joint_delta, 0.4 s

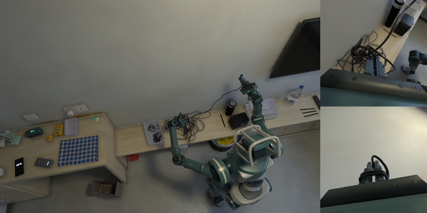R joints 57 22 -5 120 30 -43 -63, 508 -203 744, 74 33 58, -44 -41 80, 9. L joints 56 38 -47 69 100 -74 -62, 591 181 243, 16 -73 -67, -97 -22 1, 5. Torso joints 182. Base. Camera -151 631 1998, 48 -15 -86, -40 -91 -7

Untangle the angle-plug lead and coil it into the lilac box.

R394573585532565588496491 L500501500501500500500495 B500500500
